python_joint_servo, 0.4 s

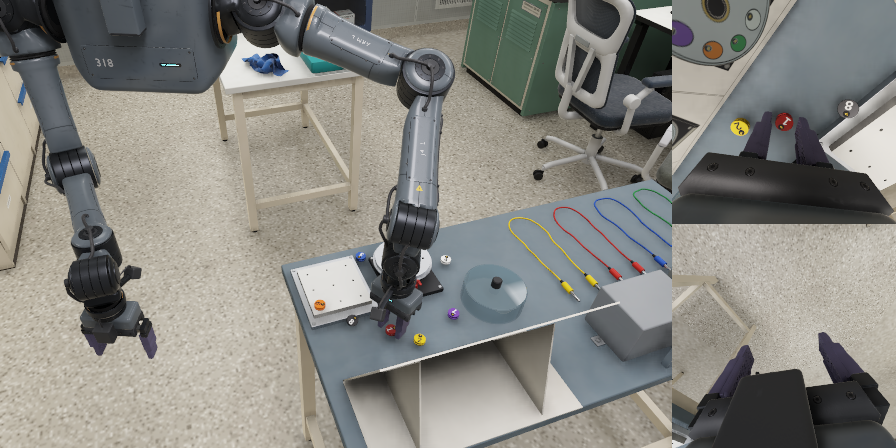R joints 15 -8 -32 79 11 -96 21, 463 -2 857, 0 0 -100, 0 -100 0, 94. L joints 44 74 -78 84 -57 -8 -121, 364 533 849, 0 0 -100, -61 -79 0, 34. Torso joints 534. Base. Camera 1034 444 1717, -75 -4 -66, -6 100 1
right.servo_j([0.257, -0.138, -0.552, 1.378, 0.196, -1.671, 0.372])
right.gripper.move(0.094)
left.servo_j([0.767, 1.292, -1.353, 1.474, -0.991, -0.147, -2.110])
left.gripper.move(0.034)
torso.move(0.534)
base.move(0.000, 0.000, 0.000)

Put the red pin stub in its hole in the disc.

left.servo_j([0.759, 1.279, -1.358, 1.457, -0.977, -0.148, -2.116])
left.gripper.move(0.001)
